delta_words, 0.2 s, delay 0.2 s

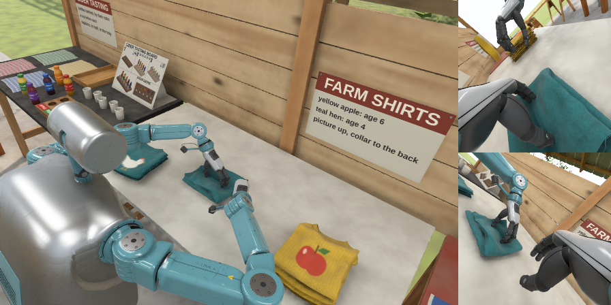R 76 806 806, 7 90 42, 17 -43 89, 44, tips 15 17 124, 21 77 126, 4 76 125. L -22 884 985, 1 100 0, -77 1 64, 80, tips 15 1 124, 21 -94 125, 4 -94 125. Base. Camera 906, 3 60 80, 100 -4 0

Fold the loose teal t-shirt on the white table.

R right 0 open 1t500500500i500500500m500500500 L down 1 ccw 3 open 1t500500500i501500501m500500500 B500500500
